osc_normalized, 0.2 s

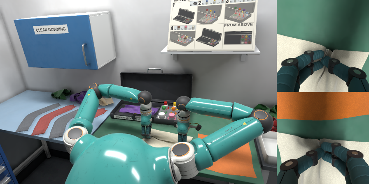R 357 -199 19, 1 0 -100, -100 1 -1, 0, tips 0 -5 143, 12 5 145, -12 5 145. L 382 -7 19, 0 -1 -100, 100 0 0, 0, tips 0 6 143, 12 -6 145, -12 -6 145. Base. Camera -465 -302 698, 85 33 -42, 33 -94 -8

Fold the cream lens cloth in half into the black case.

[0.002, 0.002, 0.043, 0.000, 0.000, 0.000, 1.00, 0.000, 0.000, 0.000, 0.000, 0.000, 0.000, 0.000, 0.000, 0.000, -0.003, -0.005, 0.044, 0.007, -0.006, 0.000, 0.99, 0.000, 0.000, 0.000, 0.000, 0.000, 0.000, 0.000, 0.000, 0.000, 0.000, 0.000, 0.000]
